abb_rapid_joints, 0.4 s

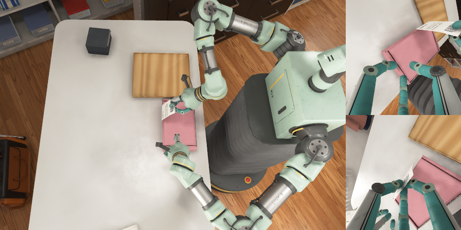R joints 106 17 -114 126 -155 97 89, 500 -46 1045, 62 -1 -78, -78 1 -62, 0, tips 0 -8 145, 7 4 144, -5 4 145. L joints 76 47 -80 103 -100 76 -61, 494 121 1006, 0 -56 -83, 0 -83 56, 32, tips 0 24 147, 21 -12 146, -21 -12 146. Torso joints 435. Base. Camera 604 397 2100, -9 -35 -93, -100 4 8
T_ROB_R: MoveAbsJ [106.4,16.6,-114.4,126.1,-154.9,96.6,88.9], vmax, fine, tool0;
T_ROB_R: g_MoveTo 0.0;
T_ROB_R: Set_thumb [0.0,-8.3,145.5];
T_ROB_R: Set_index [6.9,4.4,144.2];
T_ROB_R: Set_middle [-5.3,3.9,144.7];
T_ROB_L: MoveAbsJ [76.2,46.8,-80.0,102.7,-99.7,76.0,-61.3], vmax, fine, tool0;
T_ROB_L: g_MoveTo 31.9;
T_ROB_L: Set_thumb [0.0,23.9,146.5];
T_ROB_L: Set_index [20.9,-12.2,146.3];
T_ROB_L: Set_middle [-20.7,-11.7,146.1];
Set_torso [434.7];
Set_base [0.0,0.0,0.0];

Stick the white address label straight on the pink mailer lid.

T_ROB_R: MoveAbsJ [105.9,8.9,-112.2,126.4,-154.3,101.6,92.3], vmax, fine, tool0;
T_ROB_R: Set_thumb [0.0,-1.8,142.2];
T_ROB_R: Set_index [0.7,0.3,140.6];
T_ROB_R: Set_middle [2.1,-1.3,140.1];
T_ROB_L: MoveAbsJ [76.3,46.6,-80.0,102.6,-99.8,76.0,-61.1], vmax, fine, tool0;
T_ROB_L: g_MoveTo 32.4;
T_ROB_L: Set_thumb [0.0,24.1,146.6];
T_ROB_L: Set_index [21.2,-12.5,146.4];
T_ROB_L: Set_middle [-20.9,-12.0,146.3];
